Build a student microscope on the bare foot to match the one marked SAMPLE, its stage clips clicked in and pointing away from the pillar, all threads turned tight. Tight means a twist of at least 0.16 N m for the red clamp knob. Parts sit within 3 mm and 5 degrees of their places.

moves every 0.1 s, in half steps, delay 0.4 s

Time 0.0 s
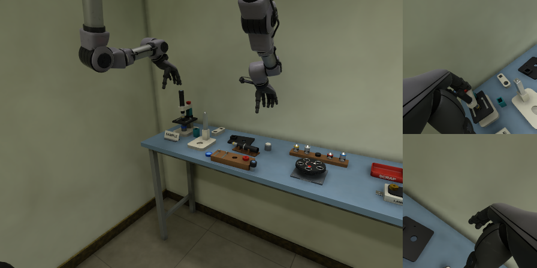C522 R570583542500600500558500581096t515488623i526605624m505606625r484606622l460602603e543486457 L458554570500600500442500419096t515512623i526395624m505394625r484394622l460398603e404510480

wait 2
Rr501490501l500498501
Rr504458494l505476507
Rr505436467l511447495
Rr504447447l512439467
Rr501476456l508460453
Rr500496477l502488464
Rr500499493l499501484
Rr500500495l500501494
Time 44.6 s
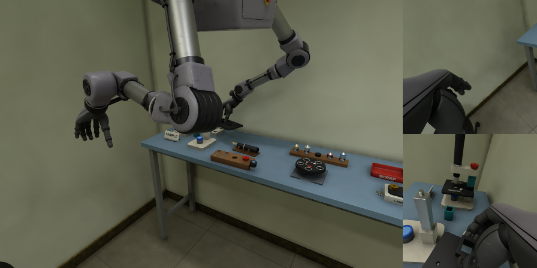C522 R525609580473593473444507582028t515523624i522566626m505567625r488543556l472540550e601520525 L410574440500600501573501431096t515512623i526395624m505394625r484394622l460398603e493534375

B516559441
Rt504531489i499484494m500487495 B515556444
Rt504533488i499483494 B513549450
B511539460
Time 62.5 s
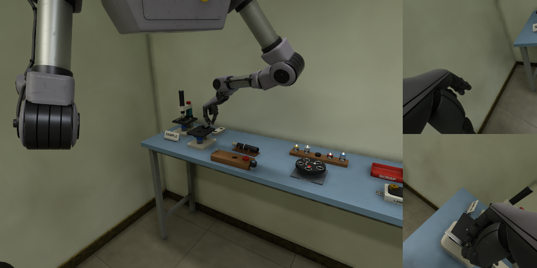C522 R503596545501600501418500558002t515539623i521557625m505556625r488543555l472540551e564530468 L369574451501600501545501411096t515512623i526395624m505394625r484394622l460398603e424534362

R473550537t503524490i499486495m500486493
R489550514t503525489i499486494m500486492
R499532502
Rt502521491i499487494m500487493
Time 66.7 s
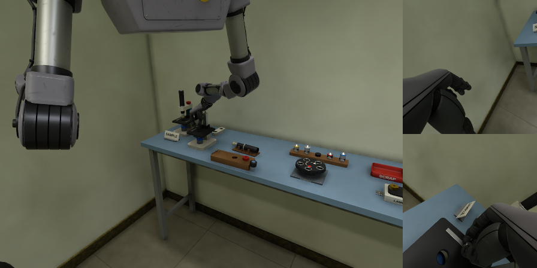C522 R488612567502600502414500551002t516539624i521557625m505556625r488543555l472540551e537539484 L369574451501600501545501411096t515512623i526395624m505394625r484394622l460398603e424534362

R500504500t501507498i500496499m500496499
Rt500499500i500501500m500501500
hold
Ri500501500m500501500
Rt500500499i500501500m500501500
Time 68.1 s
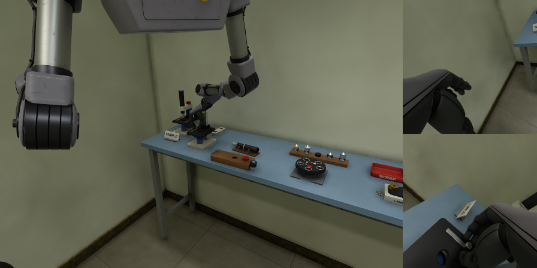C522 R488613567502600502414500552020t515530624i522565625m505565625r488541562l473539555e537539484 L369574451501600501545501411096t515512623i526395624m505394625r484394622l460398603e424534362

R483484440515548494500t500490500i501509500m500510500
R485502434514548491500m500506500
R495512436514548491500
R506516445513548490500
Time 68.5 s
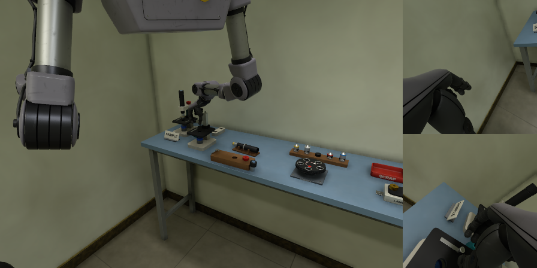C522 R487604565505600508428497570034t515523625i523572625m505572625r489540565l473538559e537541475 L369574451501600501545501411096t515512623i526395624m505394625r484394622l460398603e424534362

R519516457511546488500
R529516467510548487500
R536516475510546487500
R542512481510544487500
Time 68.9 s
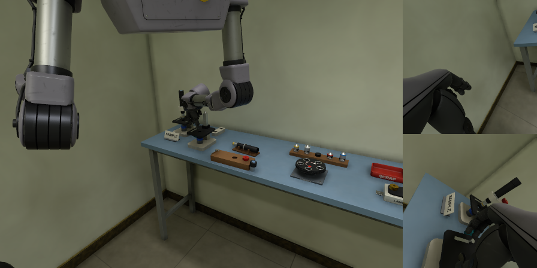C522 R486605550516597515461492592050t515514624i523579625m505579625r489540566l473538559e523542450 L369574451501600501545501411096t515512623i526395624m505394625r484394622l460398603e424534362

R541512485507540488500
R536510492504534488500
R532508494503530490500
R525506494502522491500
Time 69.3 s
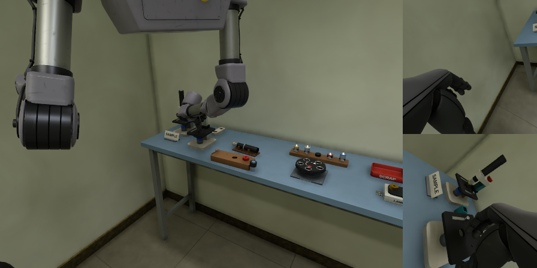C522 R495608544531594514495487599050t515514624i523579625m505579625r489540566l473538559e520541446 L369574451501600501545501411096t515512623i526395624m505394625r484394622l460398603e424534362

R512504497501512496500
R503500500
hold
hold
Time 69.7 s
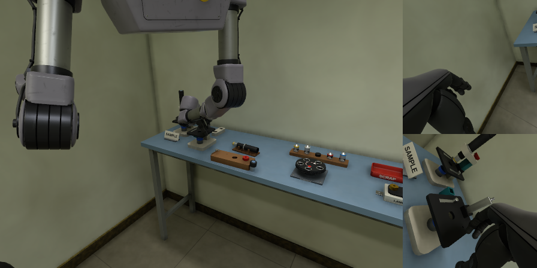C522 R502609542540591508515485598050t515514624i523579625m505579625r489540566l473538559e518542448 L369574451501600501545501411096t515512623i526395624m505394625r484394622l460398603e424534362

hold
Rt500497500i500504501m500496498
Rt500489501i501512502m500479488
Rt500480500i502518501m500467469
Rt500477499i502519499m500470460
Ri501514498m500484466
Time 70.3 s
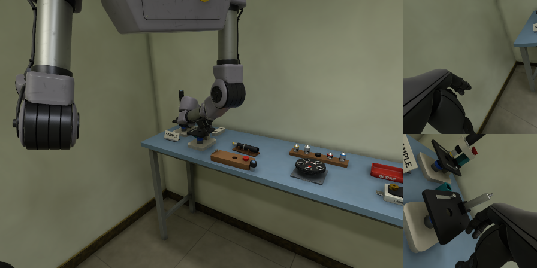C522 R502609542541591508517484597050t515514624i523579625m505579625r489540566l473538559e518542448 L369574451501600501545501411096t515512623i526395624m505394625r484394622l460398603e424534362

Rm500497479
Rm500500490
Rt500499500m500500495
hold
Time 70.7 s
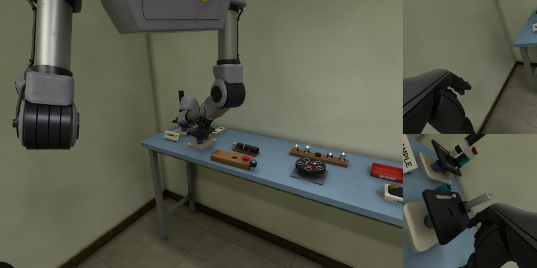C522 R502609542541591508517484597061t515496625i525597627m505547597r489540566l473538559e518542448 L369574451501600501545501411096t515512623i526395624m505394625r484394622l460398603e424534362

hold
R520502500501512496500
R538504499500526490500
R550504497500536487500
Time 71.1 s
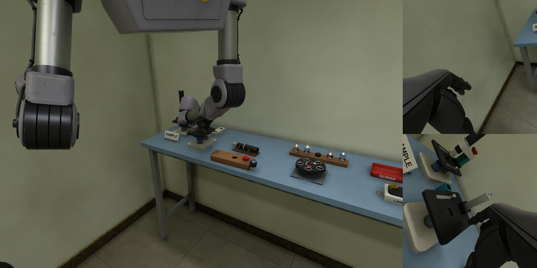C522 R502609542540591508517484597070t515488623i526603625m505544575r489540566l473538559e518542448 L369574451501600501545501411096t515512623i526395624m505394625r484394622l460398603e424534362

R549506491500542487500
R542506484498544486500
R531506478496544485500t500503501i500498500
R511506468494542485500t500507501i499495500
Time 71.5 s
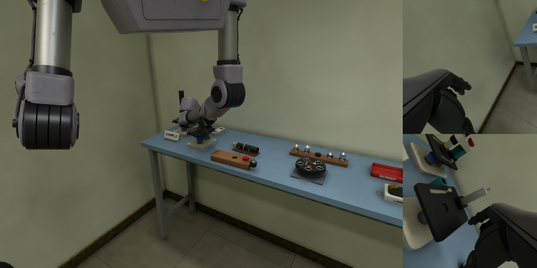C522 R508610541545589502528483594070t515488623i526603625m505543575r489540566l473538559e518542452 L369574451501600501545501411096t515512623i526395624m505394625r484394622l460398603e424534362

R495508459494544485500t500510501i499492500
R482510457494538488500t500511500i499493499
R477512460493532490500t500510500
R481518468493526492500t500510500i499495499
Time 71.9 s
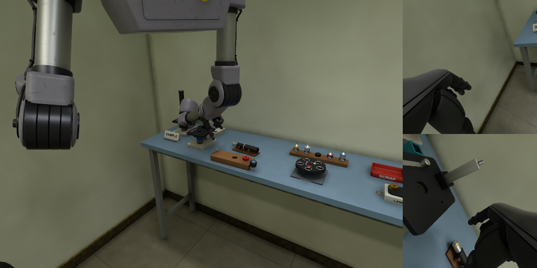C522 R516611538551585488552480583069t515488623i526602625m505543575r489540566l473538559e516543457 L369574451501600501545501411096t515512623i526395624m505394625r484394622l460398603e424534362

R487522478495518496500t500511500i499493500
R494516488t500512500i499490500
Rt500511500i499489500
R500502500500500500500t500510500i499489500
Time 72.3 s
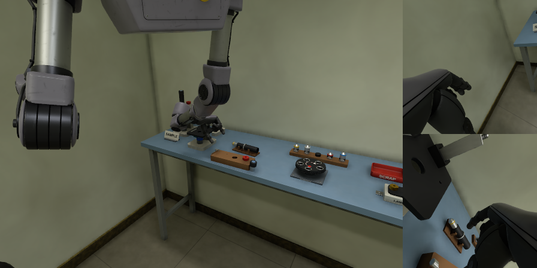C522 R514613528553579469572478566051t515501624i525592626m505543575r489540566l473538559e507543464 L369574451501600501545501411096t515512623i526395624m505394625r484394622l460398603e424534362

Rt500508500i499489500
Rt500507500i499489500
Rt500507500i500495500
Rt500502500i500495500
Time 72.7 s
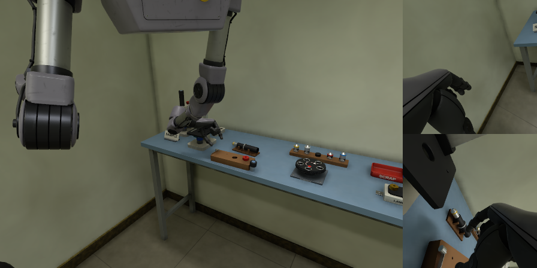C522 R512616525552577463577478560033t515514624i524582626m505543575r489540566l473538559e503542467 L369574451501600501545501411096t515512623i526395624m505394625r484394622l460398603e424534362

Rt500503500i500496500
Rt500502499i499495499
R500502500t500501500i500498500
R499520502t500501500i500498500
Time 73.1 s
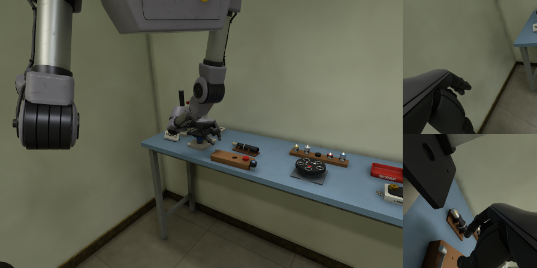C522 R512616525552577463577478560018t515523624i522569626m505543575r489540566l473538559e503542467 L369574451501600501545501411096t515512623i526395624m505394625r484394622l460398603e424534362

R499536502t500508499i499492498m500500498r500500499l500500499
R500540500t500501500i500501500m500501500r500500501l500499500
R498536499t500502500i500498500m500501500r500500501
R498530499t500502500i500497500m500500498r500500498l500500499
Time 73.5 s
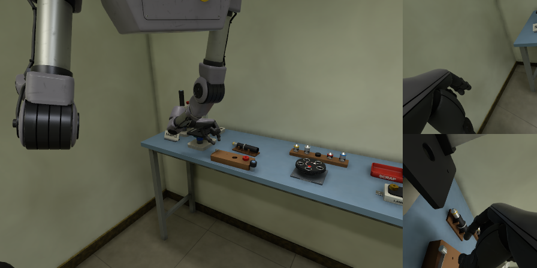C522 R512617525552577463577478560013t515526624i522565625m505543575r489540566l473538559e503542469 L369574451501600501545501411096t515512623i526395624m505394625r484394622l460398603e424534362

R500522500t500502500i500499500m500499500r500499500l500500501
Rt500503499i500498499r500500499l500501500
Rt500500501i500503501m500500502r500500501l500500501
Rt501499501
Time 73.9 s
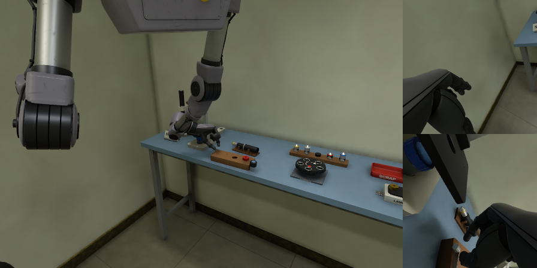C522 R512625525552577463577477560009t515529624i522563625m505544574r489540566l473537559e499541474 L369574451501600501545501411096t515512623i526395624m505394625r484394622l460398603e424534362

Rt501499501i500501501r500500501
R501502498t501502500i500496500
Rt501505500i499494500
hold
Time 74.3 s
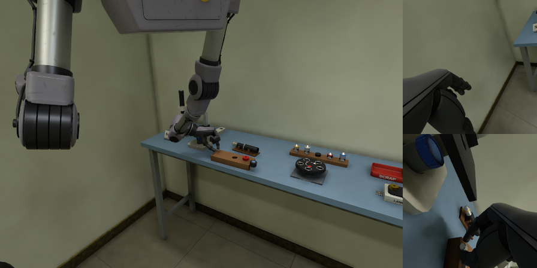C522 R512627525552577463577478560004t514532624i522560625m505543574r489540565l473538559e499541475 L369574451501600501545501411096t515512623i526395624m505394625r484394622l460398603e424534362

Rt501504500i499494500
Rt502501500i500497499
Rt502505498i500493497m500500498r500500498l500500498
Rm500500497r500500497
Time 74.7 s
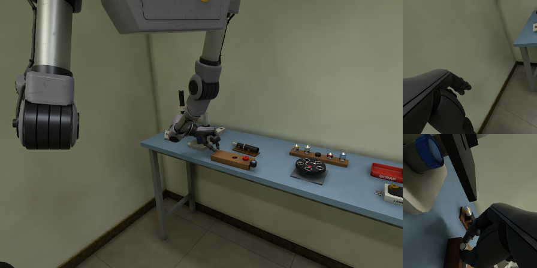C522 R512627525551577463577478560001t514534624i521558626m505544575r489540566l473538560e499541475 L369574451501600501545501411096t515512623i526395624m505394625r484394622l460398603e424534362

Rt502508498i500493498l500500497
Rt502505499i500495499m500500497r500500497
Rm500500497l500500498
Rm500500497r500501498l500501498
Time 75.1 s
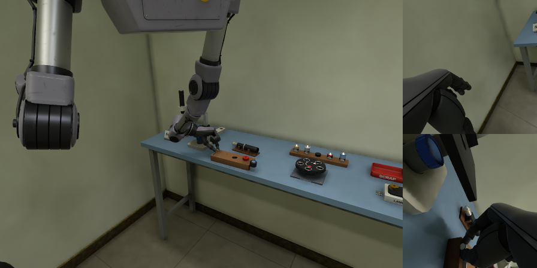C522 R512627525551577463577478560000t514535624i521556626m505544574r489540565l473538559e499541475 L369574451501600501545501411096t515512623i526395624m505394625r484394622l460398603e424534362

Rt501505499
hold
R500496500
R500492500
R500490500
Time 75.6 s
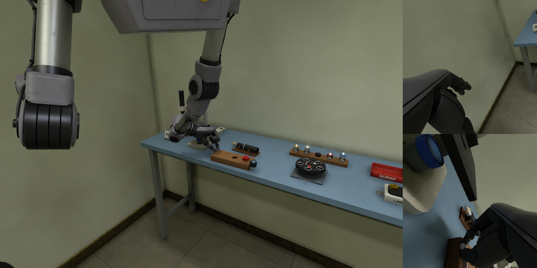C522 R512627525552577463577478560000t514535624i521556626m505544569r489541561l473538555e499541475 L369574451501600501545501411096t515512623i526395624m505394625r484394622l460398603e424534362

R500488500
R500488500
R500490500499500502500
R503494500499492512500
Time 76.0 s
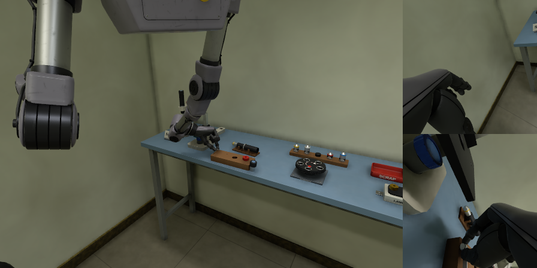C522 R512626525552577463577478560000t514536624i521556626m505544568r489541561l473538555e499541475 L369574451501600501545501411096t515512623i526395624m505394625r484394622l460398603e424534362

R506496499499484522500
R508498496496480525500
R507498498497478528500
R506498499497480528500
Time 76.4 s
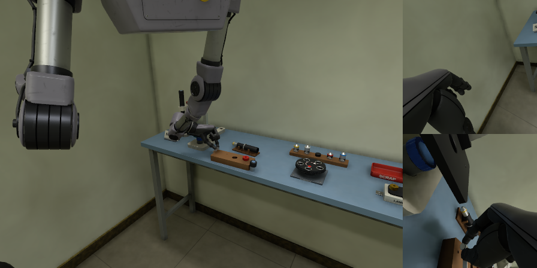C522 R512624525550578463577479561000t514536624i521556626m505544568r489541561l473538555e502542470 L369574451501600501545501411096t515512623i526395624m505394625r484394622l460398603e424534362

R507498498497480528500
R506500499498480526500
R506500499498480526500
R506500499498480526500
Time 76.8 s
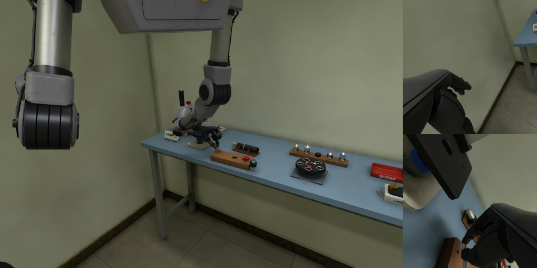C522 R512623525539586468569495572000t514536624i521556626m505544568r489541561l473538555e512543458 L369574451501600501545501411096t515512623i526395624m505394625r484394622l460398603e424534362

R507500498498480526500
R507500498497480528500
R506500499497480528500
R507500500498480526500
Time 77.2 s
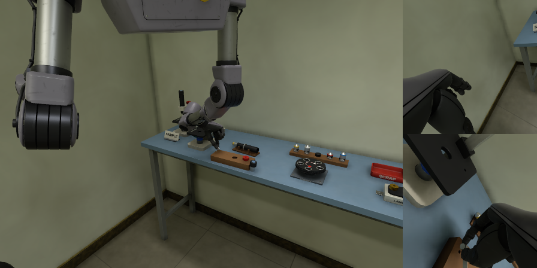C522 R513623524528592471558508581000t514536624i521556626m505544568r489541561l473538555e519542452 L369574451501600501545501411096t515512623i526395624m505394625r484394622l460398603e424534362

R507500500497480528500
R506500499497480528500
R506500499497480528500
R506500499497480528500
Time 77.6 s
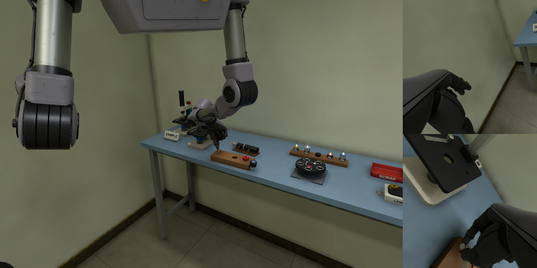C522 R514624524513595472543520588000t514536624i521556626m505544568r489541561l473538555e529541447 L369574451501600501545501411096t515512623i526395624m505394625r484394622l460398603e424533362

R506500502498480526500
R507502500496480525500
R506502499495480526500
R506502502497482528500
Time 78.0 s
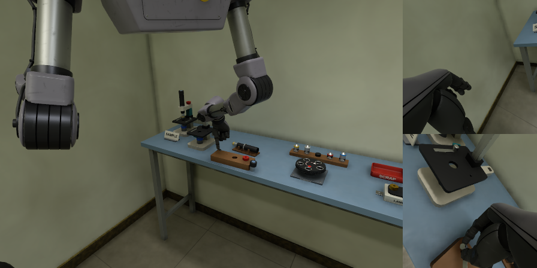C522 R514624524498596471523529593000t514536624i521556626m505544568r489541561l473538555e541538446 L369574451501600501545501411096t515512623i526395624m505394625r484394622l460398603e424534362

R506500502497480528500
R506502499497480528500
R504502501497480528500t501506499i499494498m500500499r500500499
R506502502495480526500t501507498i499493497l500500499
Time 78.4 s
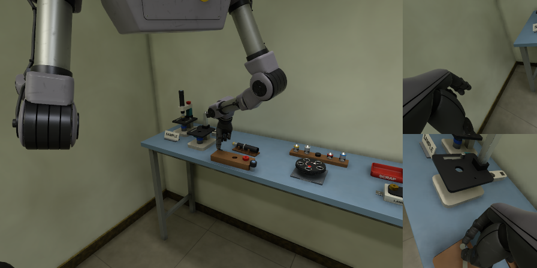C522 R515624524484593467502534594000t514536624i521556626m505544568r489541561l473538555e552535449 L369574451501600501545501411096t515512623i526395624m505394625r484394622l460398603e424534362

R504502501497480528500m500500498
R504502501497480528500r500501499
R504502501495480526500t502506498
R503502502495480526500
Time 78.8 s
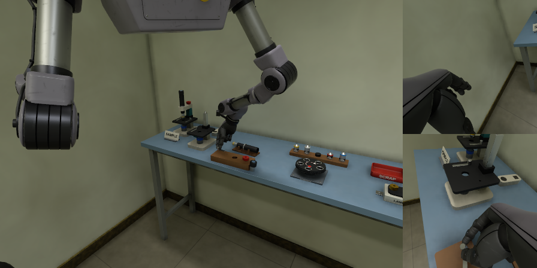C522 R516624524470587461478534592000t514536625i521556626m505544568r488541560l473538555e564530458 L369574451501600501545501411096t515512623i526395624m505394625r484394622l460398603e424534362

R503502502497480528500
R503504502497480528500
R503502502495480526500
R500502503495480526500
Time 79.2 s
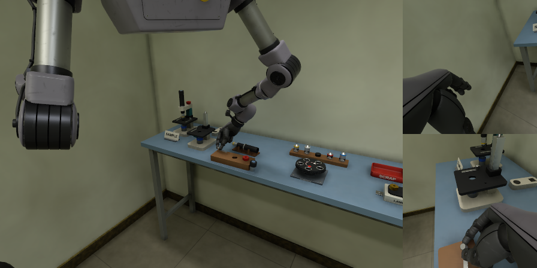C522 R517625524460579453458530586000t513536624i521556626m505544566r488542559l473538554e568527469 L369574451501600501545501411096t515512623i526395624m505394625r484394622l460398603e424534362

R500502500496480525500
R499500502497488518500i500494499
R500500500500496507500i499494498
Rt502505499i500495499
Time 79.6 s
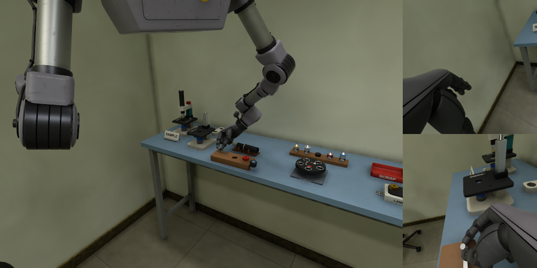C522 R517625524453569445441521578000t513536624i521556625m505544566r488542559l473538554e564528480 L369574451501600501545501411096t515512623i526395624m505394625r484394622l460398603e424534362

Rm500500501
R500500500498500499500r500499501l500500501
R499500502493500492500
R497502500488500486500
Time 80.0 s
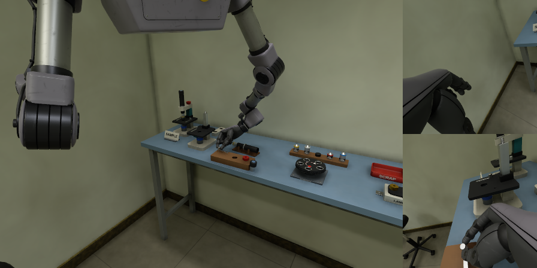C522 R517625524450563441433515573000t513536624i521556626m505544566r488542559l473538554e561530485 L369574451501600501545501411096t515512623i526395624m505394625r484394622l460398603e424534362

R497504500486500482500
R499504502488500483500
R499504502493500490500
R499504502
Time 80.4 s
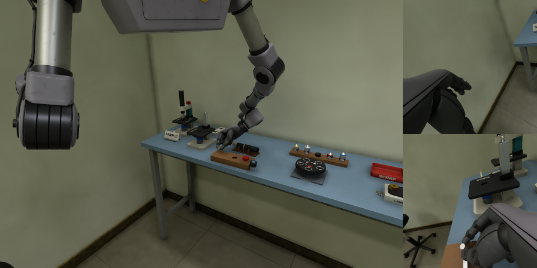C522 R517625524452563439434520572000t514536624i521556626m505544567r488541560l473538555e561530484 L369574451501600501545501411096t515512623i526395624m505394625r484394622l460398603e424534362

R500504500
R500504500
R500506500
R500506500
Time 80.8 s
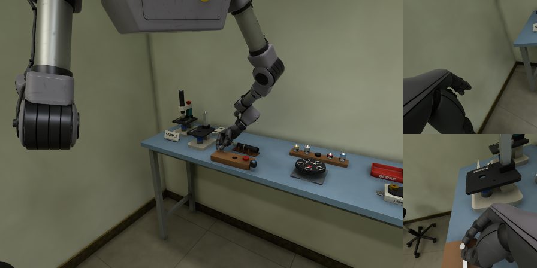C522 R517626524458562434437532570000t514536624i521556626m505544567r488541560l473538555e559531484 L369574451501600501545501411096t515512623i526395624m505394625r484394622l460398603e424534362

hold
hold
hold
R500502500t501509497i499490496m500500501
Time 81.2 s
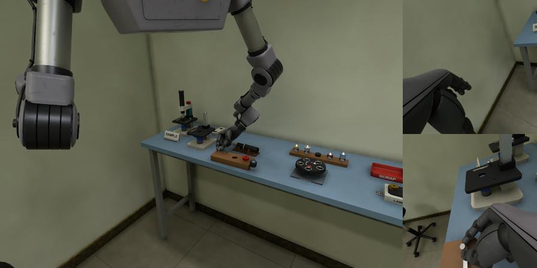C522 R517627524458562434437532570000t514536624i521556626m505544567r488541560l473538555e559531485 L369574451501600501545501411096t515512623i526395624m505394625r484394622l460398603e424534362

R500504500t502516495i498484493m500501500r500500499l500500499
R500504500t503520492i498480490m500501498r500501498l500501498
Rt503515495i499485494m500500498
R501502498t501505499i499495499m500499500r500500501l500500501
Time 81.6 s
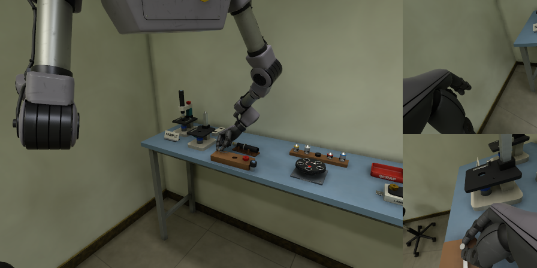C522 R517627524458562434437532570000t514536624i521556626m505544567r488541560l473538555e558531485 L369574451501600501545501411096t515512623i526395624m505394625r484394622l460398603e424534362

Rt500499500i500501500m500499502
Rt500498500i500501500
Rt500498500m500500501
Rt500498500i500501500
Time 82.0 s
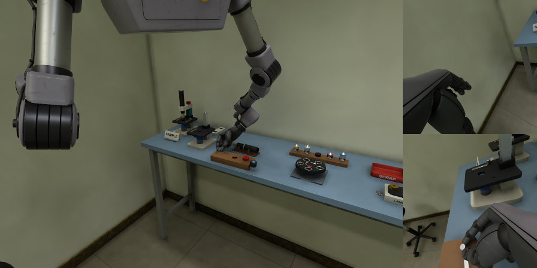C522 R517628524458562434437532570000t513537624i521554626m505544566r488542559l472539553e558531485 L369574451501600501545501411096t515512623i526395624m505394625r484394622l460398603e424534362

Rt500496500i500503499
Rt501492500i501508499m500500502r500499502l500499501
Rt502493500i501511499m500500504r500499504l500499503
Rt502496500i501507500m500500505r500499504l500499504
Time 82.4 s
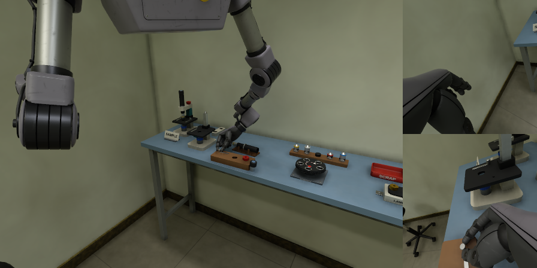C522 R517628524458562434437532570000t513535624i521557626m505543568r488541560l473539555e557531485 L369574451501600501545501411096t515512623i526395624m505394625r484394622l460398603e424534362

Ri500505500m500500504r500500503
Ri500503501r500500502
Rl500500501
Ri500503501m500500501r500500501
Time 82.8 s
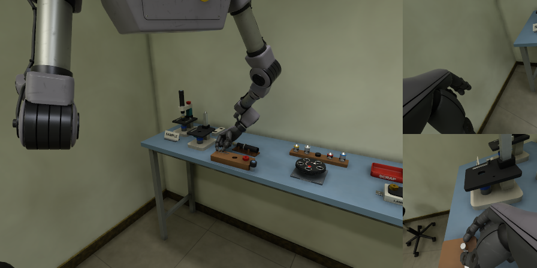C522 R517628524458562434437532570009t514529624i522562625m505543570r489540562l473538556e557531485 L369574451501600501545501411096t515512623i526395624m505394625r484394622l460398603e424534362

R499498502i500504501
R499482502
R500464500i500503501
R501454498i500499500
R500458500i500497500
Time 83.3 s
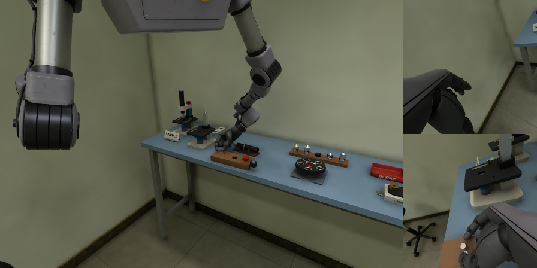C522 R517628524458562434437532570011t515528624i522565625m505543574r489540566l473538559e558531485 L369574451501600501545501411096t515512623i526395624m505394625r484394622l460398603e424534362

R499474502
R500490500
hold
hold
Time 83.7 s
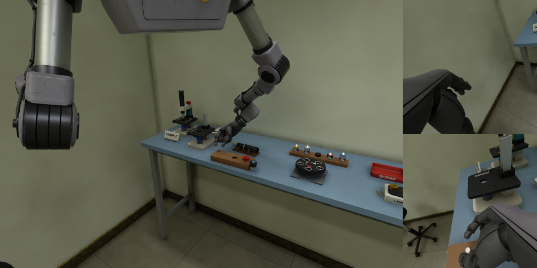C522 R517620524458563434437532570013t515528624i522568626m505543574r489540566l473538559e564528482 L369574451501600501545501411096t515512623i526395624m505394625r484394622l460398603e424534362

hold
Rt500496501i501506501m500500504
Rt500484503i502519503m500505523
Rt500470501i503528501m500528544
Rt500466498i503533497m500552544
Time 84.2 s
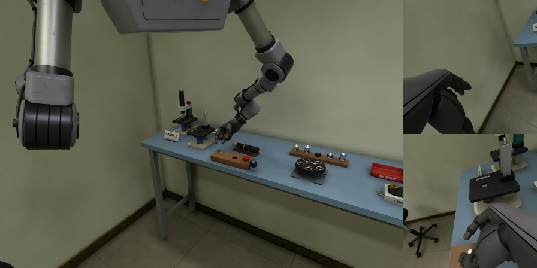C522 R517618524458562434437532570011t515528624i522565626m505543574r489540566l473538559e567526481 L369574451501600501545501411096t515512623i526395624m505394625r484394622l460398603e424534362

Rt500474496i502523496m500553527
Rm500539508
Rm500519501
Rm500508500
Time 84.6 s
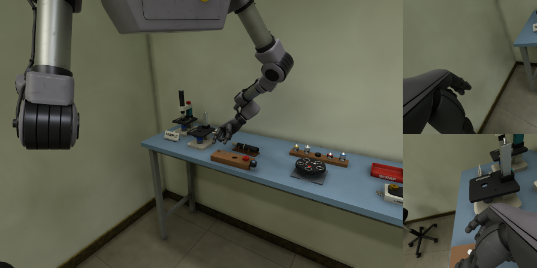C522 R517618524458562434437532570049t515507627i524588628m505556609r489540566l473538559e567526481 L369574451501600501545501411096t515512623i526395624m505394625r484394622l460398603e424534362

hold
R500500500501498498500t500507502i500498501m500498500
R498496499508496493500t500510502i500495501m500495500
R496494495514492488500t500513501i499492501m500491500
